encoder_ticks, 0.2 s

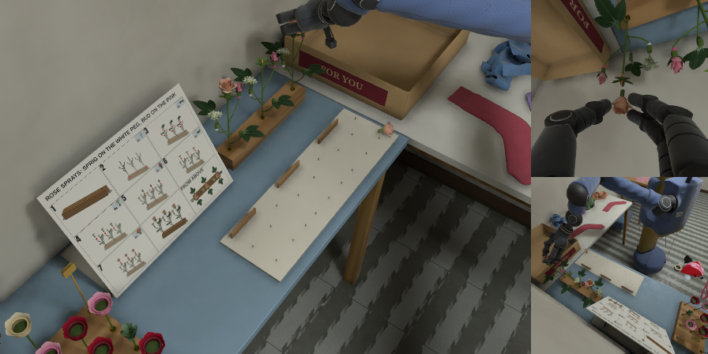R joints 54 128 -54 93 -66 -23 52, 230 -1180 291, 8 -79 -61, 99 14 -4, 25, tips 0 -24 177, 15 23 177, -15 24 178. Torso joints 473. Base. Camera 730 -60 1183, -22 -58 -78, -94 35 0
2663,3505,1437,3111,1298,1789,2639,25,0,-24,177,15,23,177,-15,24,178,473,0,0,2048

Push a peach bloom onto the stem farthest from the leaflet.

2666,3509,1431,3125,1300,1780,2645,11,0,-22,176,15,22,177,-15,21,177,473,0,0,2048
